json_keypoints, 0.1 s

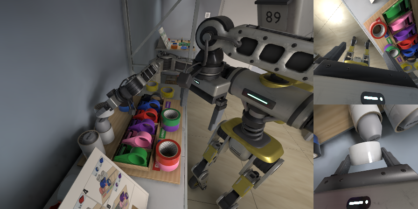R 610 -392 187, 58 -48 -65, 72 68 14, 85. L 402 -22 343, 0 0 -100, 0 -100 0, 110. Base. Camera 662 192 605, -41 -70 -59, -87 50 1
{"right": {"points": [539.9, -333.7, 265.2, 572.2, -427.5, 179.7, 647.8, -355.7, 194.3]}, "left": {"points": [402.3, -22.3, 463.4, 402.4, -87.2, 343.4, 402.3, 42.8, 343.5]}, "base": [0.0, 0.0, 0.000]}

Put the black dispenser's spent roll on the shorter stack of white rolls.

{"right": {"points": [554.6, -313.9, 256.3, 599.0, -409.3, 183.0, 659.0, -342.0, 187.4]}}
